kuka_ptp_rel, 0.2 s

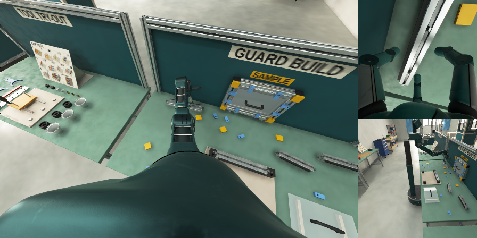R joints -12 47 50 -16 -60 -155, 676 103 74, 0 0 -100, -99 16 0, 86, tips 0 -51 153, 44 25 153, -44 26 152. Torso joints 729. Base. Camera 97 15 760, 52 12 -85, 22 -97 0

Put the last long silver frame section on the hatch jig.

PTP_REL {A1 0.72, A2 -0.54, A3 -0.90, A4 4.66, A5 2.34, A6 -6.68}
GRIP(86.2)
